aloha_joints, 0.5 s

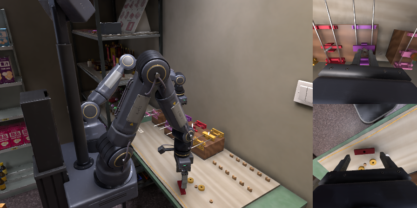R joints -9 21 -24 131 -24 27 30, 321 -271 871, -1 1 -100, 38 92 0, 92. L joints -1 51 18 67 -35 72 27, 590 137 955, 0 0 -100, 0 100 0, 22. Torso joints 518. Base. Camera -138 -882 1522, 45 81 -37, 87 -50 -2
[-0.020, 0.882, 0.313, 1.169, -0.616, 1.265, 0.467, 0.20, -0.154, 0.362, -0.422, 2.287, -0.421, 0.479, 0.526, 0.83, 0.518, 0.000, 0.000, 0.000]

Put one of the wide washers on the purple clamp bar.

[-0.022, 0.885, 0.312, 1.169, -0.617, 1.262, 0.470, 0.00, -0.142, 0.392, -0.422, 2.287, -0.421, 0.447, 0.524, 0.83, 0.518, 0.000, 0.000, 0.000]
